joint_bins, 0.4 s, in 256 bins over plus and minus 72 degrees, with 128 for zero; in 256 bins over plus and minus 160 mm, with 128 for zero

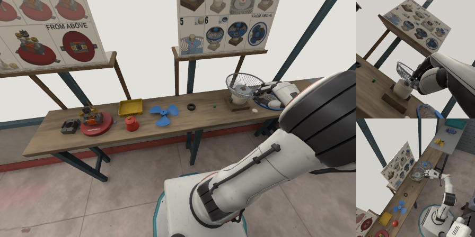R joints 75 7 122 57 99 -161, 442 -341 932, 72 12 -69, 67 15 73, 0, tips 22 59 176, 31 78 179, 6 76 177, -17 81 173, -39 75 154. Torso joints 307. Base. Camera 16 142 1369, 63 -10 -77, -16 -99 0

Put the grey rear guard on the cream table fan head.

128 129 129 128 128 126 0 128 127 128 128 128 128 128 128 129 128 127 128 128 128 128 128 128 128 128
